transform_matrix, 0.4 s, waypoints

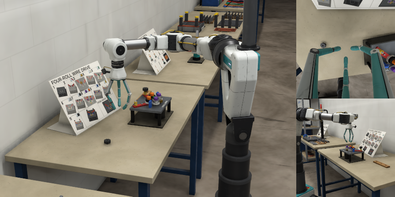R 489 -374 142, -1 0 -100, -90 -43 0, 39, tips 0 -25 199, 23 13 199, -22 14 199. Base. Camera 546 1626 927, -9 -93 -35, -99 10 -1
matrix: 0.433 -0.901 -0.005 0.489 -0.901 -0.433 0.001 -0.374 -0.003 0.004 -1.000 0.142; gripper: 0.039; thumb: 0.000 -0.025 0.199; index: 0.023 0.013 0.199; middle: -0.022 0.014 0.199
base: 0.000 0.000 0.000

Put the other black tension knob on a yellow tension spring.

matrix: 0.934 -0.356 0.005 0.536 -0.356 -0.934 0.000 -0.292 0.004 -0.002 -1.000 0.095; gripper: 0.038
